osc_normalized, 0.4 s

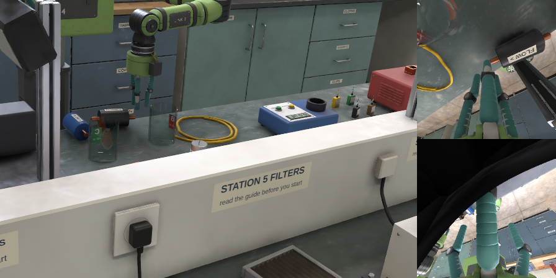R 488 -299 295, 0 0 -100, 0 -100 0, 102. L 396 87 55, 0 0 -100, -24 -97 0, 29. Camera 1857 -744 709, -73 55 -41, 56 82 10

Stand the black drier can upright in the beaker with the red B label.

[0.000, 0.000, 0.000, 0.000, 0.000, 0.000, -1.00, -0.005, -0.027, -0.130, 0.014, -0.002, 0.000, 0.43]
